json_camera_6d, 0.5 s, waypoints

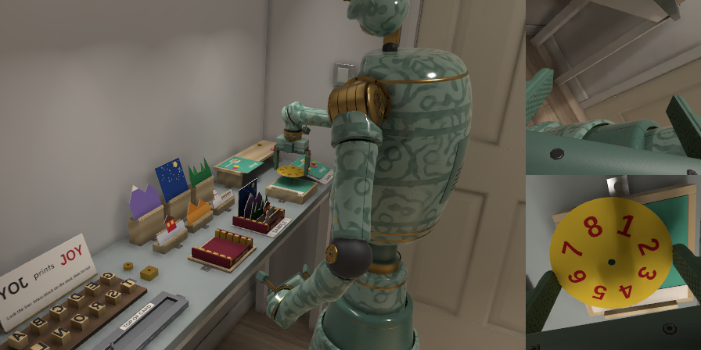R 104 -21 1748, -4 93 37, 90 19 -39, 107. L 78 305 1372, 12 -12 99, 79 -59 -17, 110. Base. Camera 1508, 4 -93 -37
{"right": {"position": [0.104, -0.021, 1.748], "rotation": [0.429, -0.319, 0.845, 0.903, 0.190, -0.387], "gripper": 0.107}, "left": {"position": [0.078, 0.305, 1.372], "rotation": [-0.605, -0.796, -0.025, 0.787, -0.594, -0.165], "gripper": 0.110}, "base": [0.000, 0.000, 0.000]}

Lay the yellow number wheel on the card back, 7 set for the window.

{"right": {"position": [0.118, 0.002, 1.739], "rotation": [-0.089, -0.369, 0.925, 0.996, -0.005, 0.094], "gripper": 0.104}, "left": {"position": [0.078, 0.306, 1.372], "rotation": [-0.605, -0.796, -0.025, 0.787, -0.594, -0.165], "gripper": 0.110}, "base": [0.000, 0.000, 0.000]}
